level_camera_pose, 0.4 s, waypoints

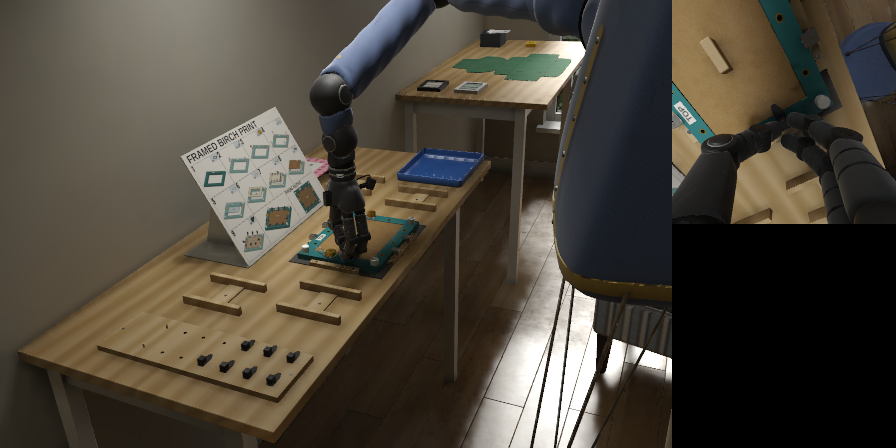R -18 724 1401, 1 100 0, 51 -1 -86, 1, tips 0 -14 176, 15 13 178, -15 7 176. Base. Camera 773, -3 43 90, 100 6 0
R496681600501600500551499414001t500500500i500500500m500500500 B500500500

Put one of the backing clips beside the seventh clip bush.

R496682600501600499551499414000t500503499i500494498m500501500
